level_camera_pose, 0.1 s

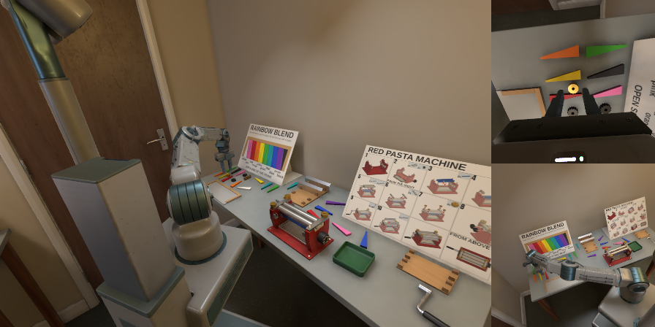R -183 541 1249, 0 100 -1, 81 0 58, 36. Base. Camera 1371, -5 38 92, 99 13 0
R454635562500600499581500558036 B500500500

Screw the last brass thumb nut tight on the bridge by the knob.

R454638562
